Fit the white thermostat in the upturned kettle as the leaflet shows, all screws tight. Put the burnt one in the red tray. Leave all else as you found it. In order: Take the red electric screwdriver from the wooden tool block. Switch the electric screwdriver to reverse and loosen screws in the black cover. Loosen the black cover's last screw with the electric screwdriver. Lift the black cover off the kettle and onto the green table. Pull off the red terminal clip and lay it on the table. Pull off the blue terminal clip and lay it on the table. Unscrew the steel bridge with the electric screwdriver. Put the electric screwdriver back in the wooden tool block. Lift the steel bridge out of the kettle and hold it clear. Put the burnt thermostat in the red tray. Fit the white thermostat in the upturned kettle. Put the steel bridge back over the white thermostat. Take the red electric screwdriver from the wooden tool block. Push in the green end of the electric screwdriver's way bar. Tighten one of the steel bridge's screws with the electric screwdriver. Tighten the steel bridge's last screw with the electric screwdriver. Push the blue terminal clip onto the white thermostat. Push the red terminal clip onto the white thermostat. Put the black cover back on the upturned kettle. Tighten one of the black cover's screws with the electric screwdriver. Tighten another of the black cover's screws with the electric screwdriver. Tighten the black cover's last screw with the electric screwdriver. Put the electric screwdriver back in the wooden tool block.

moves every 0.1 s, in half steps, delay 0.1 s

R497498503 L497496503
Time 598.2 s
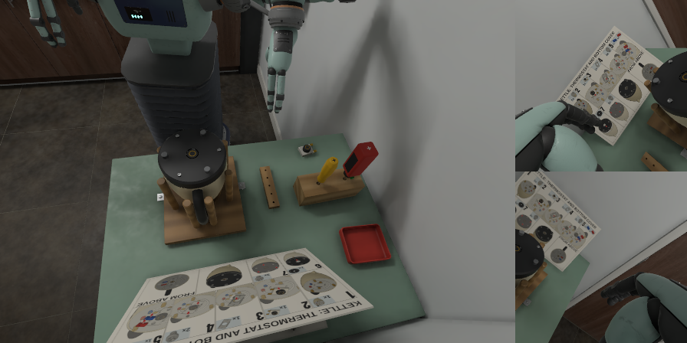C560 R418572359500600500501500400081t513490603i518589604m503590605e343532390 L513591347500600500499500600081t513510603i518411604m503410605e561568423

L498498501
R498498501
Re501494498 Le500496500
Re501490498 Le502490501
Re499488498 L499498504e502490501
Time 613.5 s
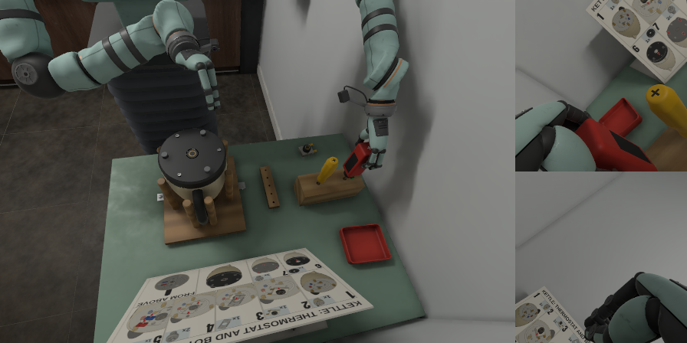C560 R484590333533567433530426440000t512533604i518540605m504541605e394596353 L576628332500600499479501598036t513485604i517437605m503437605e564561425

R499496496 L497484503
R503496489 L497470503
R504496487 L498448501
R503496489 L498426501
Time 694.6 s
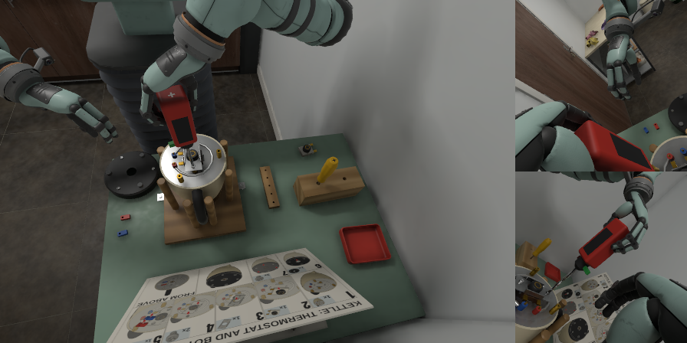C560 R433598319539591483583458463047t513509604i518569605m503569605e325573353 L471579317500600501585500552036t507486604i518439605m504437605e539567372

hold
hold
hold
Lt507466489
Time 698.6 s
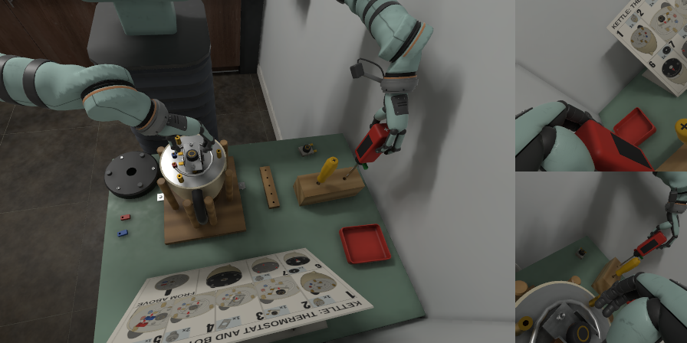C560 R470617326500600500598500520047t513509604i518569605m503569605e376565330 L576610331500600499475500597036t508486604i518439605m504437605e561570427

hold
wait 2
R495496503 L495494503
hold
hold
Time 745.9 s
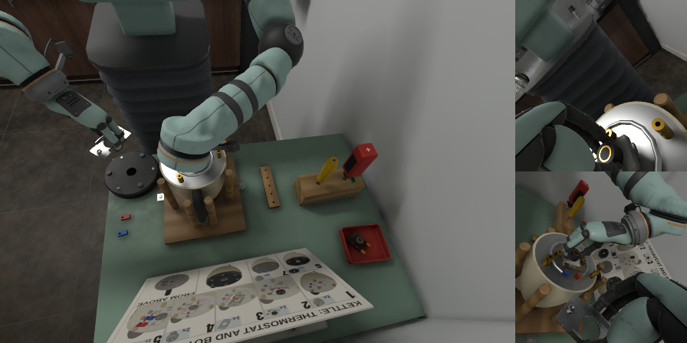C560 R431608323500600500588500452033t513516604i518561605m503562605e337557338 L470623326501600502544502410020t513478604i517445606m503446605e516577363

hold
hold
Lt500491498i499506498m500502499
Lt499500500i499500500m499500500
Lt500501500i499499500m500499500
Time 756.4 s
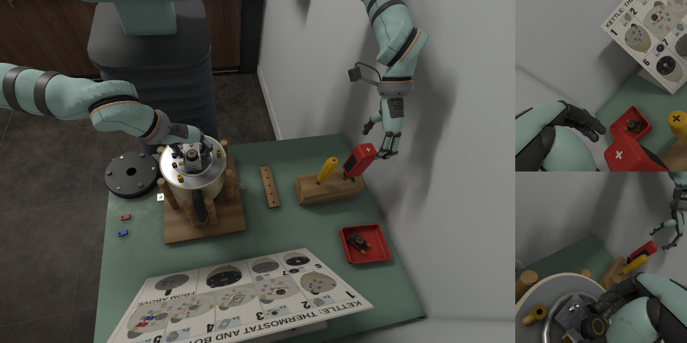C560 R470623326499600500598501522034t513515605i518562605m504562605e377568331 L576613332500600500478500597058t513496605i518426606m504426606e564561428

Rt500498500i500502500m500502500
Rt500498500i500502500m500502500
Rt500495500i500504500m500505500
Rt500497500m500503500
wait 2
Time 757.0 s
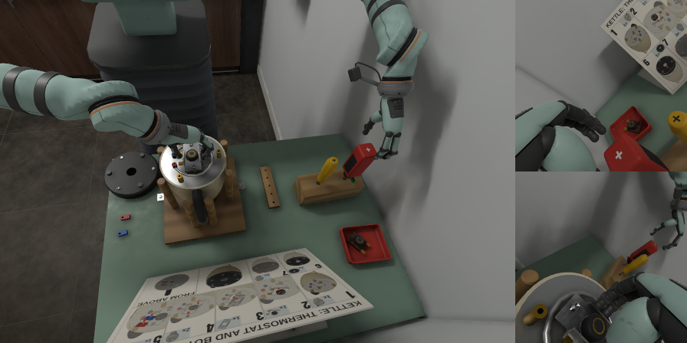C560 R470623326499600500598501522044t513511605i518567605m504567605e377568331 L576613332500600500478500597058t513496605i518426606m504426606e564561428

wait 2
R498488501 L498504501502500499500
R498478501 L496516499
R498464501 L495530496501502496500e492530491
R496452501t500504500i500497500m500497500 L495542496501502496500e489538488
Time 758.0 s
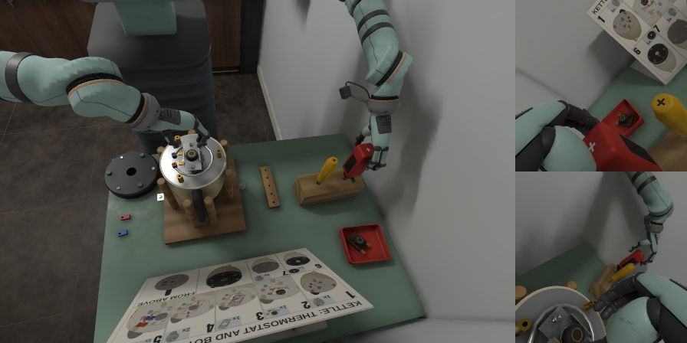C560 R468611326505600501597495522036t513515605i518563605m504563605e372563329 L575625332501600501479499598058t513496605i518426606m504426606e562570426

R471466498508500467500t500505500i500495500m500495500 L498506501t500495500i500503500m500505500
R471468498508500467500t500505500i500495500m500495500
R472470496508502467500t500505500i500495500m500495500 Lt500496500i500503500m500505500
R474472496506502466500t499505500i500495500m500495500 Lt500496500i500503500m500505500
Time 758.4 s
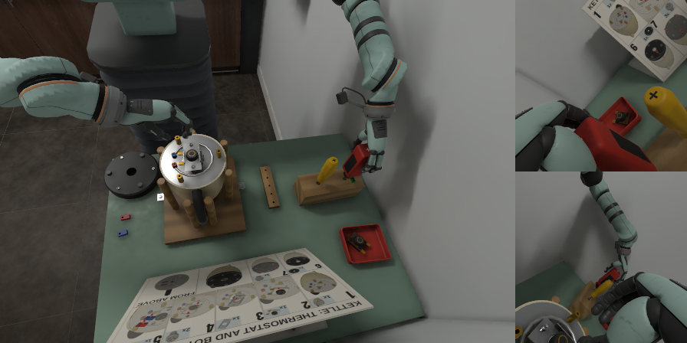C560 R464603325529596506593470521024t513521605i518558605m504557605e359570333 L575628331502600501479499598051t513493605i518428606m504430606e561571426

R474472496506500466500t499505500i500495500m500495500 Lt500496500i500504500m500505500
R473470498508500467500t500506500i500495500m500495500 Lt500496500m500506500
R471472498508502467500t500506500i500495500m500495500 Lt500496500i500504500m500506500
R472472496508502467500t500506500i500495500m500495500 Lt500501500i500505500m500501500
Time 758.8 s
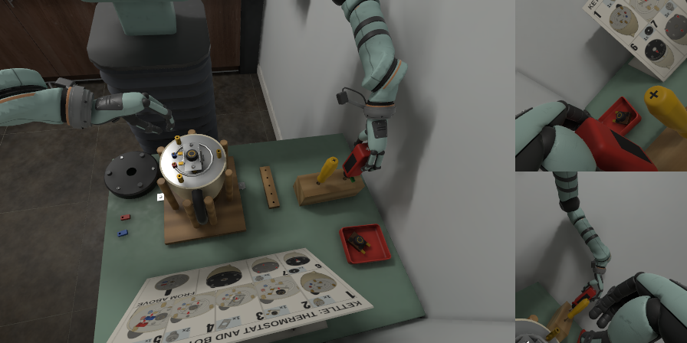C560 R459596324552585511583447518013t513526605i518552605m504551605e350579340 L575628331502600501479499598042t513489605i518432606m504435606e561571426

R474472496508500467500t500506500i500495500m500495500 Li500505500
R476474497505500468500t500506500i500494500m500495500 L498496501i500506500
R484484499504502480500t500505500i500494500m500495500 Li500507500
Rt501510497i499494498m500497499 Lt500494499i500505499m500503499
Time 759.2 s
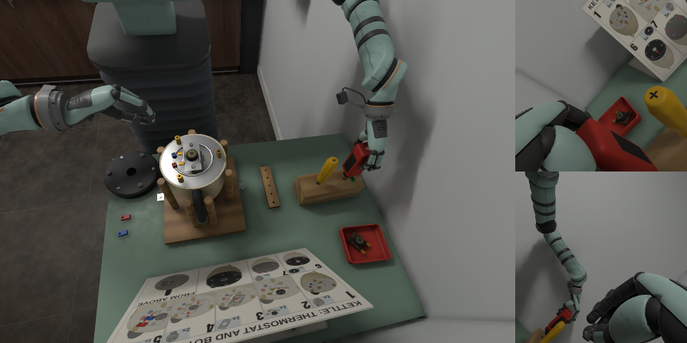C560 R454590323571569514568428514000t513533605i518546606m504545605e347589349 L575628331502600501479499598041t513490605i518437606m504436606e561571426

R499498502501500498500t502520492i498487495m500493497 Lt501480497i500512497m500507498
Rt502518492 Lt503467492i499518494m500511497
Rt502512495i500491496m500496498 Lt503465490i499521493m500511497
Rt501502499i502497499m500499500 Lt503465489i499523492m500513496
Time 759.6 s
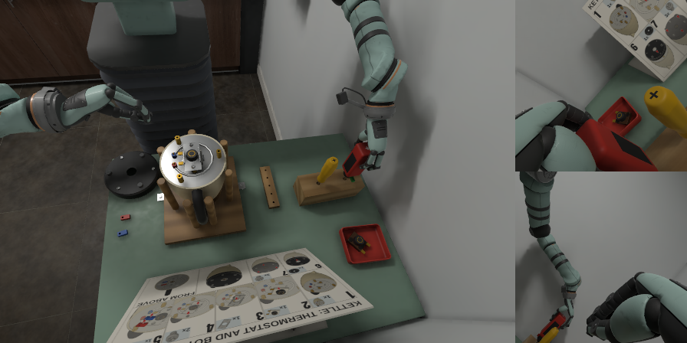C560 R454590323573567514566426513000t511538604i515544606m503542605e347590350 L575628331502600501479499598037t512488604i518439605m504438605e561571426

Rt501501499m500501500
R501496502t501502499m500501500 L498488501
R507496504t501504498i500497499m500499499 L498476501
R511498505m500499500 L498456501
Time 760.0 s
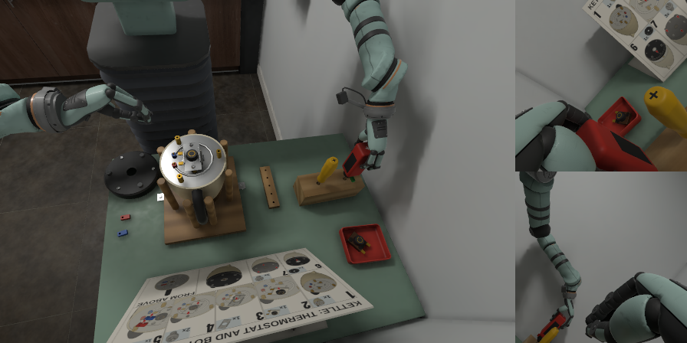C560 R454589323573567514566426513000t512536604i518544606m503542605e347590350 L575628331502600501479499598036t512487605i517439605m503439605e561571426

R511498505 L496434501
R511496505 L496418499500502500500
R511496505 L497414495500504500500
R507498504 L498416480500512500500
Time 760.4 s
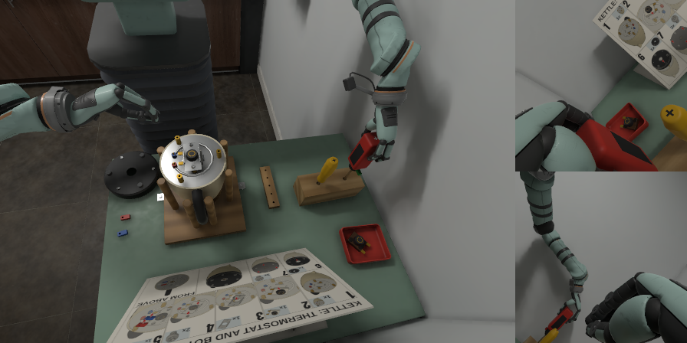C560 R457590324573567514566426513000t512537604i518544606m503542605e349590349 L575615331502600501479499598036t512487605i517439605m503439605e564564426

L499424462500526500500
R499496502 L484430449500534500500
L457434441500536500500
L438440444500536500500
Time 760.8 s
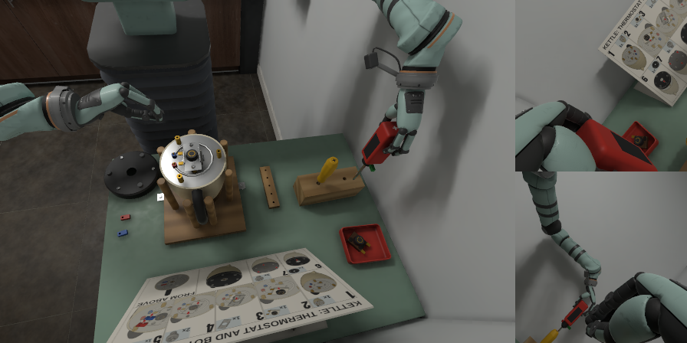C560 R459590324573567514566426513000t512537604i518544606m503542605e350591349 L574599323502600501496499600036t513487605i517439605m503439605e564559418

L429444452500536500500
L422450466499536502500
L415456483499536502500
L411460498500536500500
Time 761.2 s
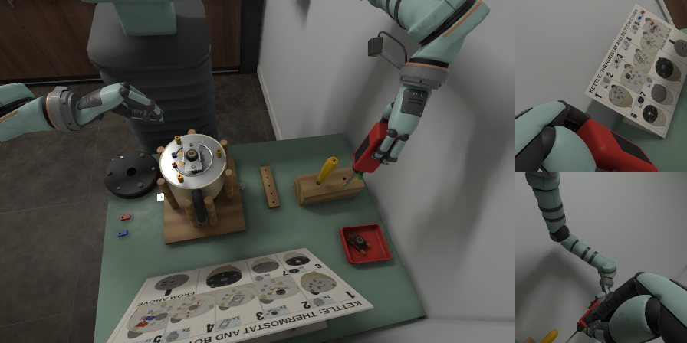C560 R459590324573567514566426513000t512537604i518544606m503542605e350590349 L559588312502600501524498597036t512487605i517439605m503439605e562558405

L407466512499536502500
L404468519499534502500
L402470519499534502500
L402470519499536502500e490504472
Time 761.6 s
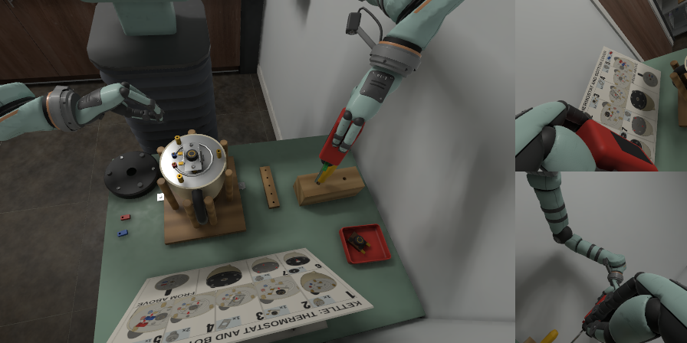C560 R459589324573567514566426513000t512537604i518544606m503542605e350590349 L539581313502600501550499587036t513487605i517439605m503439605e561556402

L402470521501536502500
L402470521502536501500
L402470519502536501500
Rt500503499 L402474521501536502500
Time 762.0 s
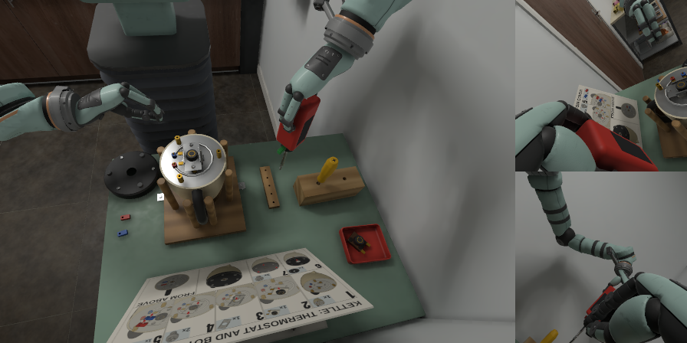C560 R459589324573567514566426513000t512537604i518544606m503542605e350591348 L518576317502600500572498569036t513487605i517439605m503439605e559556395

L401478523499536502500
L401482524499536502500
L399488524501536502500
L403492523501534502500e460512446
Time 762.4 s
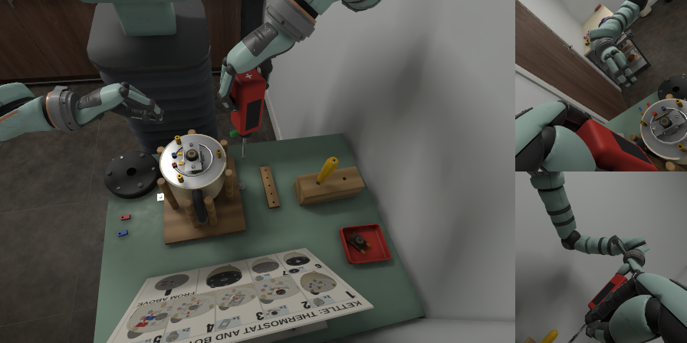C560 R459589324573567514566426513000t512536604i518544606m503542605e350591348 L496571321501600500588499547036t513487605i517439605m503439605e554555386

L408494522501532502500
L423494521501526502500
L447492515499518502500
L472494510500510500500
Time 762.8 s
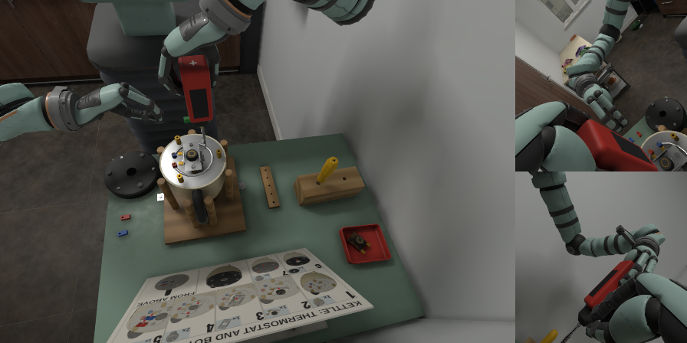C560 R459589324573567514566426513000t512536604i518544606m503542605e350591349 L477571326501600501597499524036t513487605i517439605m503439605e546557375

L492496506500504500500
hold
L501496502
Lt502465488
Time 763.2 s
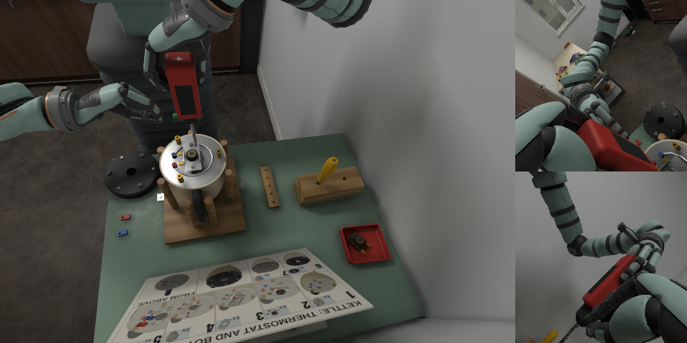C560 R459589324573567514566426513000t512536604i518544606m503542605e350591349 L473571326501600500598499519036t513487605i517439605m503439605e544557373

hold
hold
hold
hold
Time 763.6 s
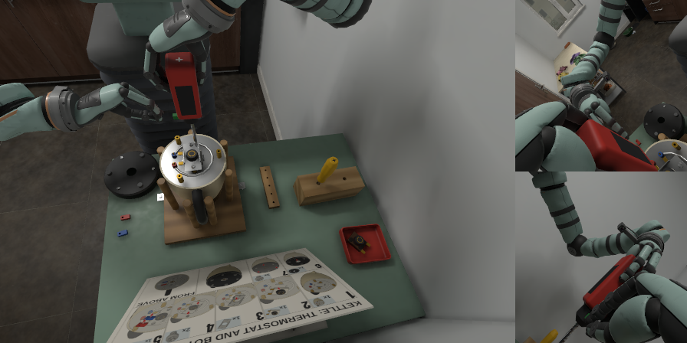C560 R459589324573567514566426513000t512536604i518544606m503542605e350591349 L473571326501600500598499519036t512487604i517439605m503439605e544557373

R513498504
R525498506500502500500t501504499
R525498507
R521496506
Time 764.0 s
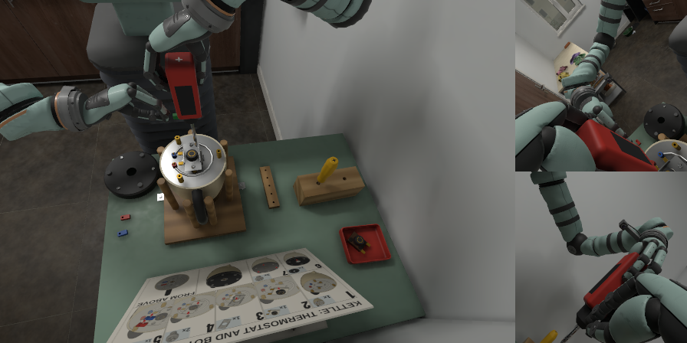C560 R462590325573567514566426513000t512536604i518544606m503542605e353591348 L473571326501600500598499519036t512487604i517439605m503439605e544557374

R519496506
R517498507
R511498505
R501496502
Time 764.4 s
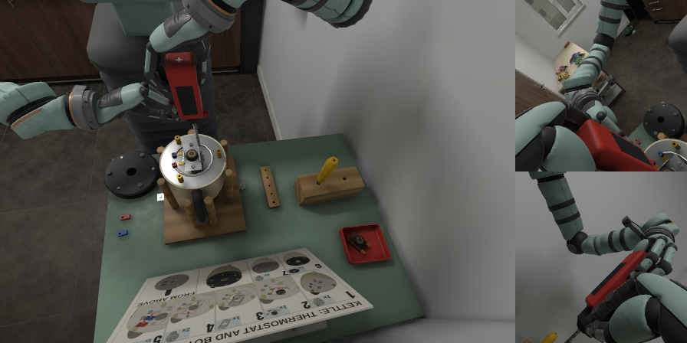C560 R466590325573567514566426513000t512536604i518543606m503540604e356591347 L474571326501600501598499519036t511488604i517439605m503439605e544557374

R485496500m500501500
R473496498
R468496497
R467498498e475494505
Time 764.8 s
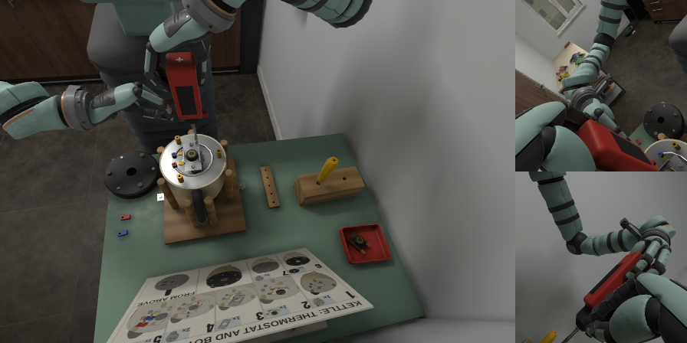C560 R463589325573567513566426512000t512536604i518543606m503542605e354591347 L473571326501600500598499519036t511487604i517439605m503439605e544557373

R479498500
Ri500498499
hold
hold
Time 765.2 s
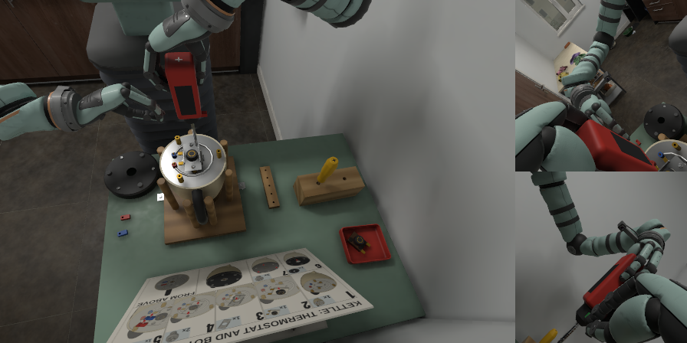C560 R459590324573567514566426513000t512537604i518544606m503542605e350590348 L473571326501600500598499519036t511487604i517439605m503439605e544557374

Rt500503499
R496496501500502500500 L497494503500498500500
R482502499502512507500t500499499i500501500m500503500 L493498508500486500500
R467506498502520515500t500491500i501508501m500509501 L490500512500472500500
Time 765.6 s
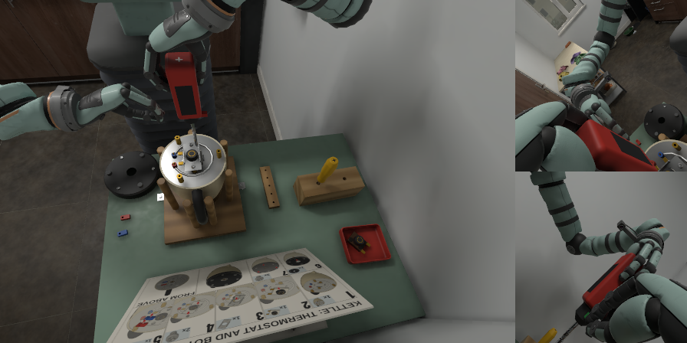C560 R459590324573568512567426511000t512537604i519544606m503542605e350590348 L473571327500600501598500522036t511487604i517439605m503439605e544557374

R461508499501524517500t500486500i501512500m500512501 L488502513500466500500
R459508496501526517500i499510500 L487502515500466500500
R461508497501524517500m500506500 L490502514498466499500
R464508495503524518500 L490502512498466499500e507500506
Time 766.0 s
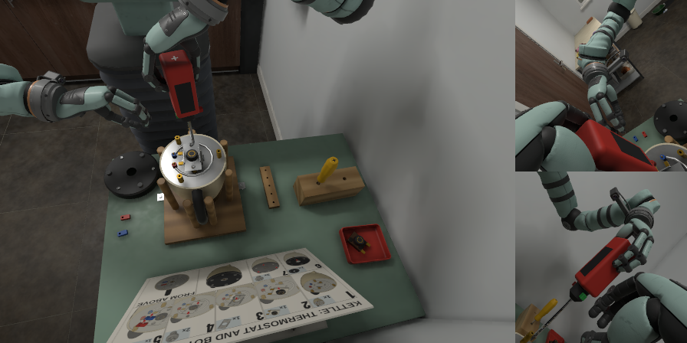C560 R450593322564577500576436496017t512524604i519555606m503553606e338582348 L471572329500600501589499546036t511487604i517439605m503439605e547556376

R464508495503524518500 L490502514500466500500
R461508497501524517500t500500501 L490502514502466501500
R463508497501526517500i500499500 L490504514500466500500
R464508495503526518500 L490506514501468498500
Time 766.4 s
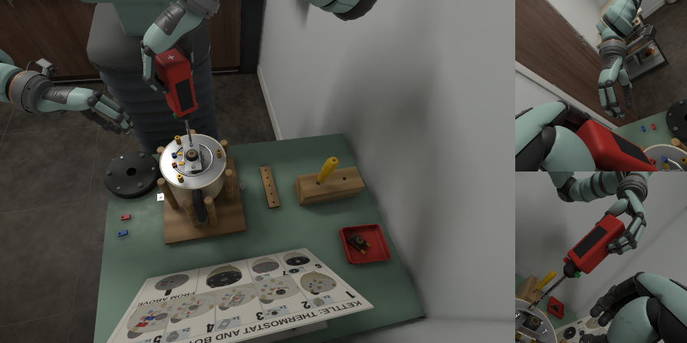C560 R441595320553584490582446480020t512523604i518556606m503555605e330573349 L469574331500600501573499568036t511487604i517439605m503439605e548555377

R464508495503526518500 L495508511501478498500
R466508494501524517500 L498510508500488500500
R478504496501514511500 L499506504
L499500502
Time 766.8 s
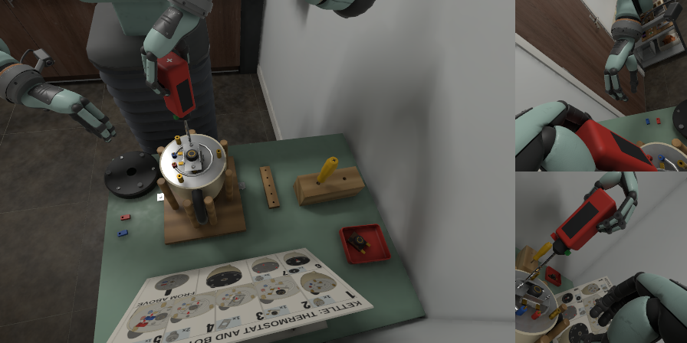C560 R433598319540590484583457464020t512523605i518555606m503555605e327576353 L467577333501600501562499578036t511487604i517439605m503439605e548554377

hold
hold
hold
Lt504465489
hold
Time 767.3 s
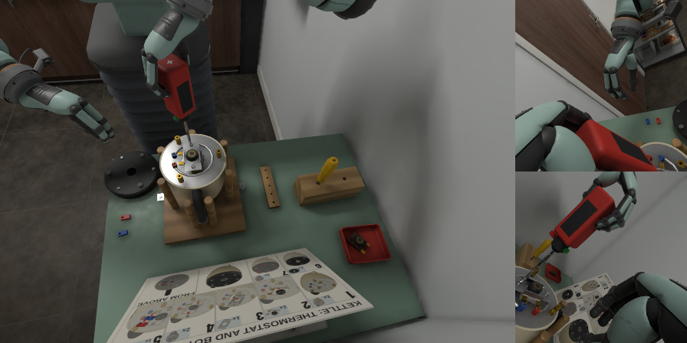C560 R433598318539591484583458464019t512523605i518555606m503555605e326576353 L467577333501600501563499578036t511487604i517439605m503439605e548554377

L501496502
R501498502 L503496503
hold
hold
hold
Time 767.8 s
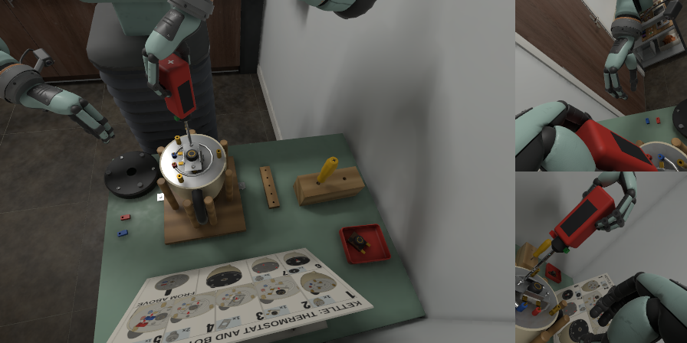C560 R433598318539591484583458464019t512523605i518555606m503555605e326576353 L468577333501600501563499578036t512488604i517439605m503439605e548554377

hold
L501498504
L501502504
L499504504
hold
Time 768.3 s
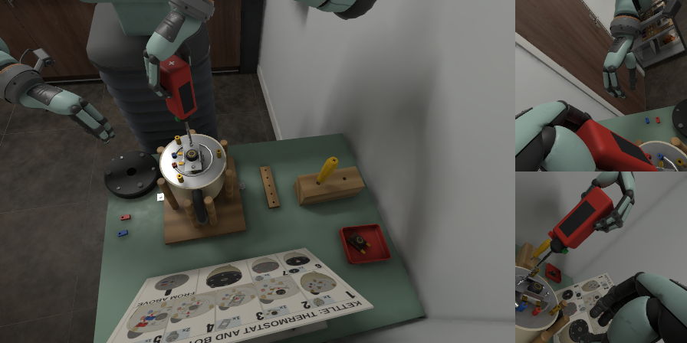C560 R433598318539591484583458464019t512523605i518555606m503555605e326576353 L468578333501600501563499578036t512488604i517439605m503439605e548555377

hold
L501496502
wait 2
L499506502
L499512502
